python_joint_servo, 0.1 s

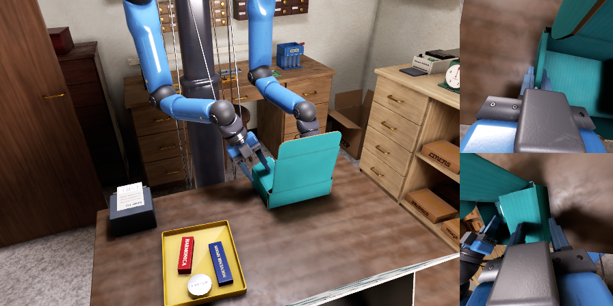R joints -24 2 102 14 -78 31, 479 19 950, 30 39 -87, -6 -91 -42, 50. L joints 4 -9 100 5 -54 -10, 506 231 888, 59 -3 -81, -6 -100 0, 13. Torso joints 804. Base. Camera 1208 -308 1536, -80 26 -54, 34 94 -5
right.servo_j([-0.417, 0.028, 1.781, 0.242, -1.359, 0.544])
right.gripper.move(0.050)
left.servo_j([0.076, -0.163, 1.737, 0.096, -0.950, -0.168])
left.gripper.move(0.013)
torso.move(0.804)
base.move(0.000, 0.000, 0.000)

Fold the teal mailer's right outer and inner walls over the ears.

right.servo_j([-0.411, 0.019, 1.769, 0.258, -1.327, 0.533])
left.servo_j([0.074, -0.161, 1.737, 0.094, -0.952, -0.161])
left.gripper.move(0.007)
